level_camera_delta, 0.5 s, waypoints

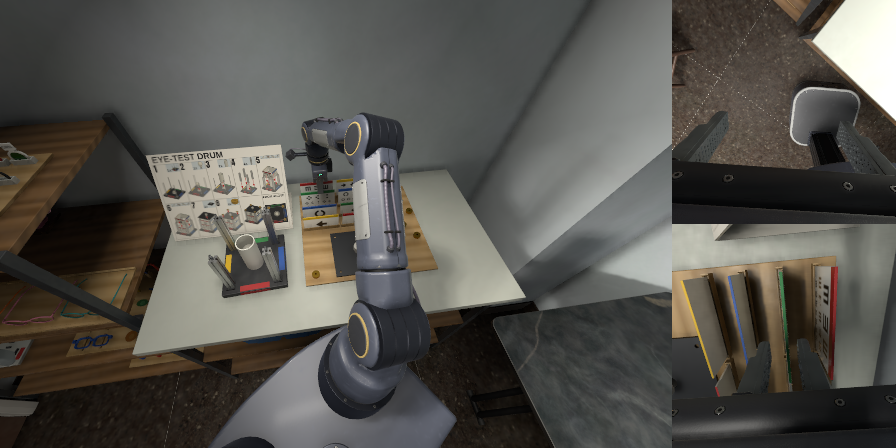R -57 640 668, 0 100 0, -14 0 99, 26. L -548 428 36, 0 100 0, 74 0 67, 110. Base. Head -42 52. Camera 1601, 0 79 62, 100 0 0

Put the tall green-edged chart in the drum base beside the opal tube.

R500527500500500500474 L500500500 B500500500
